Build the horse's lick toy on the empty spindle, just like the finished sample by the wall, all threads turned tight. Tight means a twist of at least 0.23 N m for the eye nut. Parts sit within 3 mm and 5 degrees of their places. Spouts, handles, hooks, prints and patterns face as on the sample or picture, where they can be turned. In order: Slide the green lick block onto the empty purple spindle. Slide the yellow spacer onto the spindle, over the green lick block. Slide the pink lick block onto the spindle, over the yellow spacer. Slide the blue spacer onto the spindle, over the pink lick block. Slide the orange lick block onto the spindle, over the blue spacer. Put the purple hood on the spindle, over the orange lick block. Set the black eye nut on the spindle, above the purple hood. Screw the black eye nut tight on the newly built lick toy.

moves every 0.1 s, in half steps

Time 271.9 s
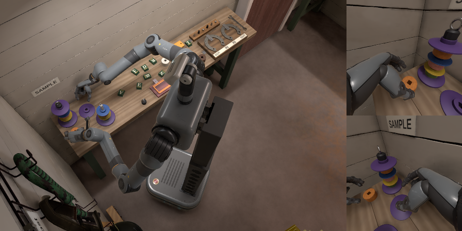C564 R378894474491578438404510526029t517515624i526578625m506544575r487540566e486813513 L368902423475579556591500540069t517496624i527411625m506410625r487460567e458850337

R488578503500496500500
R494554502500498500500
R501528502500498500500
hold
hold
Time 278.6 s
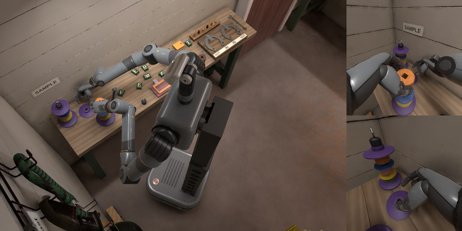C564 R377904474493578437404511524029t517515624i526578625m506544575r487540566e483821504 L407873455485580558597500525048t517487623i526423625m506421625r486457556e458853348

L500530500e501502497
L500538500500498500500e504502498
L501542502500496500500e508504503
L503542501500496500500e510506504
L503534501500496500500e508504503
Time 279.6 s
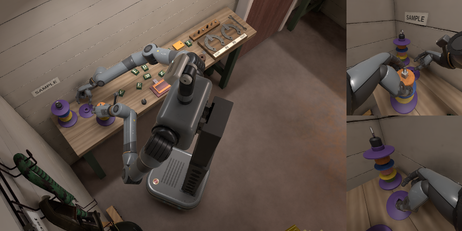C564 R377904474493578437404511524029t517515624i526578625m506544575r487540566e483821504 L407886455483580557596500528048t517487623i526423625m506421625r486457556e461854348

Lt501494500i500503500m500503500
Lt500501500i500499500m500499500
Lt500501500i500499500m500499500
L500498500t500501500i500498500m500498500
Lt501502500i500498500m500498500
Lt501505500i501494500m500495500r500501502
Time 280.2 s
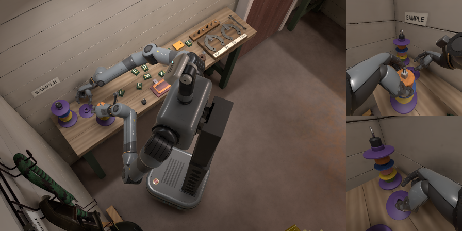C564 R377904474493578437404511524029t517515624i526578625m506544575r487540566e483821504 L407886455484580557596500528054t517490624i527420625m506418625r486457556e461854348

Lt500508500i501491500m500492500r500502505
Lt500505500r500503506
Lr500502507
Rt500497500i500503500 L500500496r500501505
L504494483500504500500r500500504
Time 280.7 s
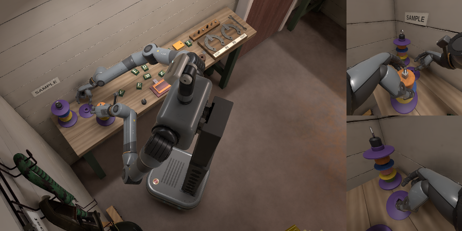C564 R377904474493578437404511524031t517514624i526579625m506544575r487540566e483821504 L407886454484580557596500528068t517495624i527411625m506411625r487460565e461854348

L509488468500508500500
L513482453500510500500
L513474453500512500500
L509462485498520501500
L498452522498528501500e458476493
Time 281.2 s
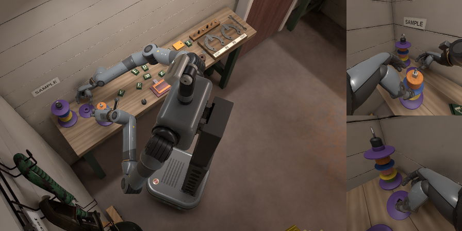C564 R378904474493578437403510524033t517512624i527580625m506544575r487540566e483821504 L410878447491581558599500514068t517496624i527411625m506411625r487460566e461851336

L466446533498530501500e440466506
R500500504 L435450520497528499500e435458501
R501500502 L426472483497526499500e451450470
L432496446498524501500e472448442
R500498496 L450510436500518500500e490456439
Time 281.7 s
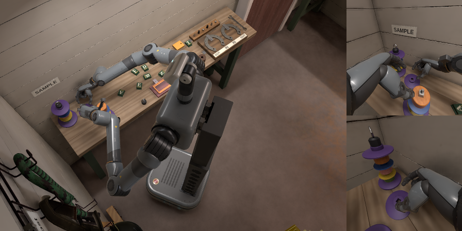C564 R378904475493578437404511524033t517512624i527580625m506544575r487540566e483821505 L394871444505582557600500490068t517496624i527411625m506411625r487460566e448840331

L470512449500512500500
L487508475
L496502495500502500500
L500500504
R501500502
